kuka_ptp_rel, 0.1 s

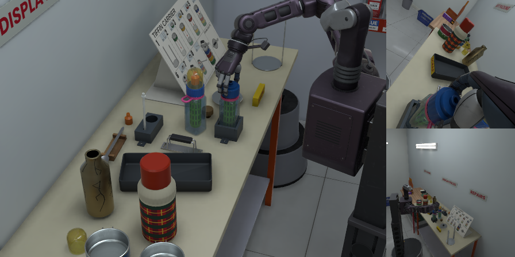R joints 120 50 -121 108 133 -50 -49, 443 -109 1028, 0 -1 -100, 6 100 -1, 51, tips 12 8 104, 20 72 105, 5 72 105, -8 33 53, -17 33 48. Torso joints 650. Base. Camera -338 1240 2030, 45 -66 -60, -83 -56 -1

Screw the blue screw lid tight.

PTP_REL {A1 4.31, A2 -0.78, A3 -4.87, A4 3.66, A5 -7.14, A6 5.14, A7 13.81}
GRIP(36.5)
SET_index({index_x 0.1, index_y -1.0, index_z -0.2})
SET_ring({ring_x 0.1, ring_y 0.0, ring_z -1.4})
